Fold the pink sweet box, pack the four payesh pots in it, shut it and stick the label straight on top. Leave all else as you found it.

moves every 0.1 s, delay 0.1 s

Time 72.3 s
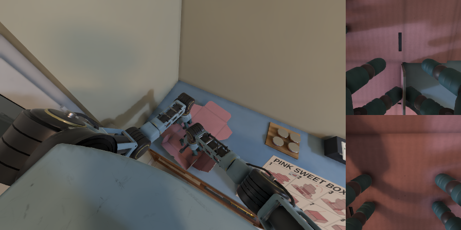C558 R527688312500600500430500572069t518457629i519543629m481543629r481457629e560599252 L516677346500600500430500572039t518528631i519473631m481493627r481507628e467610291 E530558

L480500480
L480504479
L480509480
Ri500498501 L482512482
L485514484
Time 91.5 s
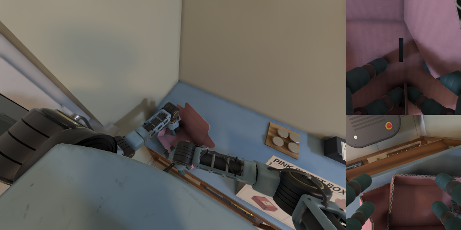C558 R505661286491599510433486573070t519457629i519543629m481543629r481457629e580593251 L500687341501600501440500580040t518531631i519474630m481495626r481509628e453614284 E530558

R485510511500496500500 L509506483499490499500t501494501
R485509510501497500500 L511506481499489499500t501489500i500492502
R485509510501497500500 L510506480499489499500
R485509510501497500500 L508507483499491499500
R486509510500497500500 L506507486499494499500
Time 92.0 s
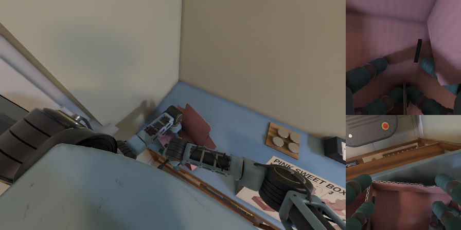C558 R499665291491599510429486569070t519457629i519543629m481543629r481457629e572594254 L503687336501600502430499572036t519527631i519474631m481495626r481509628e454614279 E530558

R490506507
R495503504500498500500 L502507494499498499500
hold
hold
R500500500
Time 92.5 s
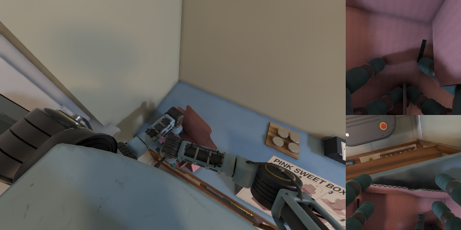C558 R495667293490599509427487567070t519457629i519543629m481543629r481457629e567594255 L505687334501600501427500569036t519524631i519472631m481495626r481509628e455615278 E530558

hold
hold
hold
hold
hold
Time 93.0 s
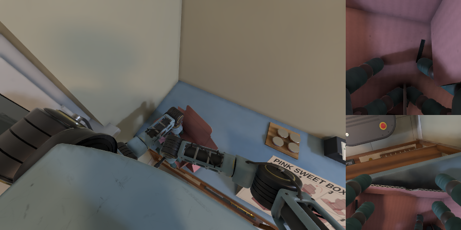C558 R495667293490599509427487567070t519457629i519543629m481543629r481457629e567594256 L505687334501600500427501569036t519523631i519470631m481495626r481509628e455615278 E530558

hold
hold
hold
hold
hold
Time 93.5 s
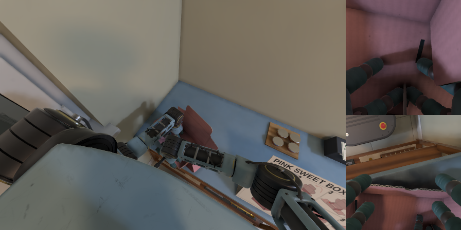C558 R495667293490599510427486567070t519457629i519543629m481543629r481457629e567594256 L505687334501600500427501569036t519522631i519470631m481495626r481509628e455615278 E530558

hold
hold
hold
hold
hold
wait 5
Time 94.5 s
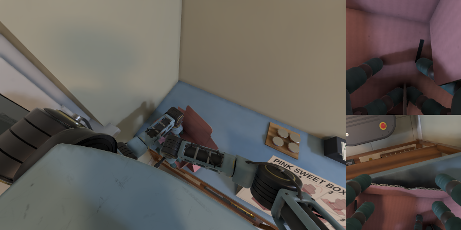C558 R495667293490599510427486567070t519457629i519543629m481543629r481457629e567594256 L505687334501600500427501569036t519522630i519469631m481495626r481509628e455615278 E530558

hold
hold
hold
hold
hold
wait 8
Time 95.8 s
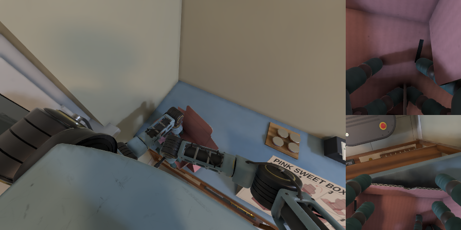C558 R495667293490599510427486567070t519457629i519543629m481543629r481457629e567594256 L505687334501600500427501569036t519521630i519469631m481495626r481509628e455615278 E530558

hold
hold
hold
hold
hold
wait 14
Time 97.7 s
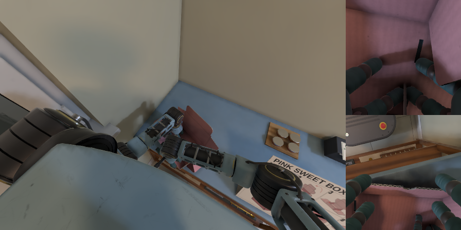C558 R495667293490599510427486567070t519457629i519543629m481543629r481457629e567594256 L505687334502600500427501569036t519521630i519468631m481495626r481509628e455615278 E530558

hold
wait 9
R498500500500502500500 L499501500500500501500
R497501500500504500500 L500496502
R495501500500506500500 L502491504499501501500t499509501i500504500
R494501499500506500500 L504486505500502501500t499511501i500507499
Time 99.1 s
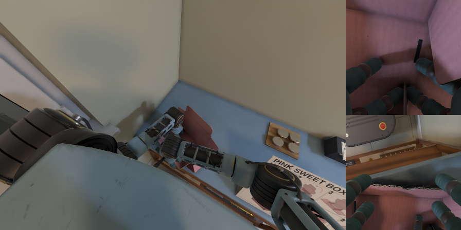C558 R495667293490599510428486568070t519457629i519543629m481543629r481457629e566595255 L505687333501600500427501569038t519521631i519467632m481495626r481509628e455615278 E530558

R494500498500506500500 L505485506500505500500t499507500i500505499
R494500498501506501500 L505486506500507500500t500501500
R495501499501506501500 L502490507500508500500i500499500
R494501499501506500500 L499494507500509500500i500499500
R495501500500506500500 L495498507500509500500
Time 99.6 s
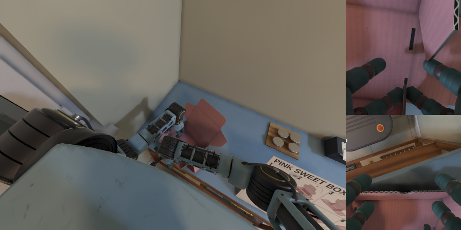C558 R492668293491599511435486574070t519457629i519543629m481543629r481457629e564596254 L506682336500600499432501573040t518529631i519473631m481495626r481509628e456614280 E530558

R495500499500506500500 L494500506500509500500
R496500499 Le499499502
hold
hold
hold
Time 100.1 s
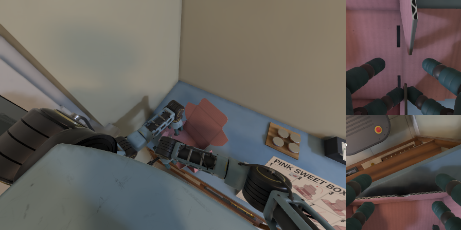C558 R491668293492599511440486579070t519457629i519543629m481543629r481457629e562596254 L504682338500600499440501580041t518529631i519472631m481495626r481509628e455614282 E530558

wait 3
L500500498
hold
hold
L499503496
R500502499 L498506494
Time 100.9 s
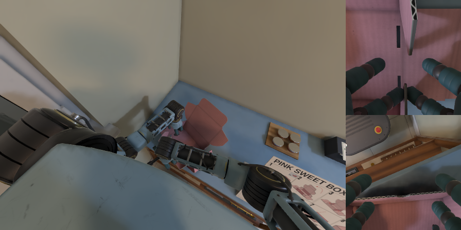C558 R490668293492599511440486579070t519457629i519543629m481543629r481457629e562596254 L504682338500600499440501580041t518529631i519472631m481495626r481509628e455614282 E530558

R499509497 L496510493
R498518494 L495513492
R497523493 L496515493501500498500
R497525493e491504496 L497515494503500497500
R497522495 L498514496503500496500
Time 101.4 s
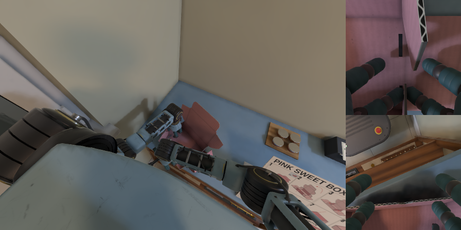C558 R490673292492599511440486579070t519457629i519543629m481543629r481457629e560598253 L503686336501600499440501580041t518529631i519472631m481495626r481509628e453614280 E530558

R499519497 L499511497
R499517498 L499510498501500498500
R501516500e495501501 L499510498
R505510504e500498503 Lt500499501i500499502
R510503509 Lt500498501
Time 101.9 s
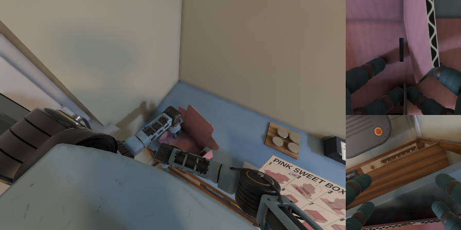C558 R489681292492599511440486579070t519457629i519543629m481543629r481457629e557599253 L503687337503600503440500580040t519529631i519472630m481495626r481509628e452615280 E530558

R512496510 Li500500502
R513493510 Lt500497502
R514490511
R516490513
R517492514 Lt500500499i500500499
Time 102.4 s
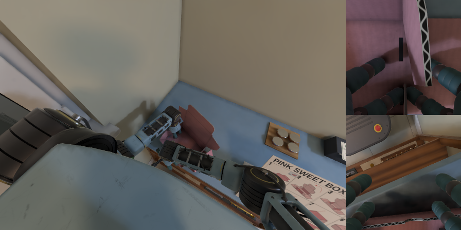C558 R493680295492599512440486579070t519457629i519543629m481543629r481457629e560597254 L503687337503600503440500580040t519528632i519472631m481495626r481509628e452615280 E530558

R518494515r500501500 Lt500501498
R516497513 Lt499501497
R514498511
R509500507 L499507498498500501500t499499500i500499502
R505500504 L499504499497500503500t500498502i500502502
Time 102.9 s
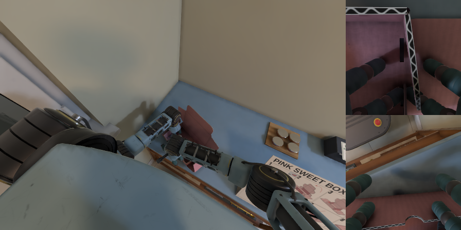C558 R500678300492599511440486579070t519457629i519543629m481543629r481457629e564596255 L503688337504600502440500580041t518530629i519472629m481495626r481509628e452615280 E530558

L500503499497500504500
R501500501r500500501
Li500499501
Lt501498502i500498501
Li500497501
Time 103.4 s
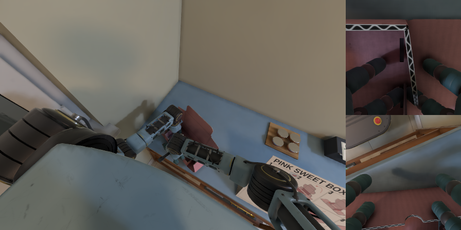C558 R501677301492599511440486579070t519457629i519543629m481543629r481457629e565595255 L503687336500600499440500580040t518529631i519473631m481495626r481509628e454614281 E530558

Rr500501500 L499504498t502497502i500496501
Lt502497500i500498500
Lt502498499i500500499
Rm500501500 Lt500493499i500505500
Lt499486500i500506502
